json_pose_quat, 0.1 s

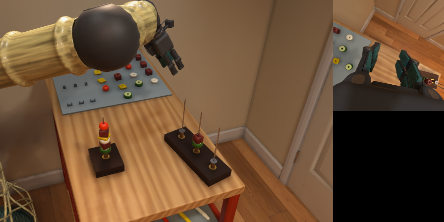R 808 -94 219, 50 7 -86, 15 -99 0, 52. Base. Camera 305 -1060 803, 37 72 -59, 91 -42 5
{"arm": {"position": [0.808, -0.094, 0.219], "rotation": [0.019, -0.962, -0.070, -0.261], "gripper": 0.052}, "base": [0.000, 0.000, 0.000]}

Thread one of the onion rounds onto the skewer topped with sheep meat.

{"arm": {"position": [0.818, -0.046, 0.195], "rotation": [0.020, -0.962, -0.071, -0.264]}}
